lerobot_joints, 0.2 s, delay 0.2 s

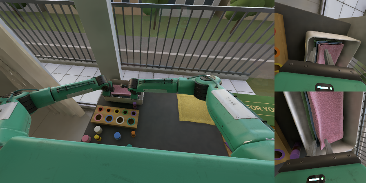R joints 72 7 -103 82 54 -71 -2, 599 61 57, 31 -1 -95, 95 -4 31, 28. L joints 55 48 -80 99 50 -66 -37, 607 261 55, 30 -3 -95, 95 -4 31, 28. Torso joints 641. Base. Head 5 52. Camera 131 8 722, 61 5 -79, 9 -100 0
{"right_j1.pos": 72.0, "right_j2.pos": 7.2, "right_j3.pos": -103.2, "right_j4.pos": 82.3, "right_j5.pos": 54.4, "right_j6.pos": -71.2, "right_j7.pos": -1.7, "right_grip.pos": 26, "left_j1.pos": 55.3, "left_j2.pos": 48.5, "left_j3.pos": -79.8, "left_j4.pos": 99.4, "left_j5.pos": 50.4, "left_j6.pos": -66.0, "left_j7.pos": -36.6, "left_grip.pos": 26, "t1.pos": 640.9, "forward.pos": 0.0, "left.pos": 0.0, "turn_left.pos": 0.0, "pan.pos": 5.0, "tilt.pos": 52.0}

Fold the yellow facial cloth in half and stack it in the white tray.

{"right_j1.pos": 73.1, "right_j2.pos": 7.9, "right_j3.pos": -102.5, "right_j4.pos": 85.1, "right_j5.pos": 54.8, "right_j6.pos": -73.1, "right_j7.pos": -0.6, "right_grip.pos": 26, "left_j1.pos": 55.9, "left_j2.pos": 49.8, "left_j3.pos": -79.3, "left_j4.pos": 102.2, "left_j5.pos": 51.0, "left_j6.pos": -67.7, "left_j7.pos": -35.9, "left_grip.pos": 26, "t1.pos": 640.9, "forward.pos": 0.1, "left.pos": 0.1, "turn_left.pos": 0.0, "pan.pos": 5.1, "tilt.pos": 52.0}
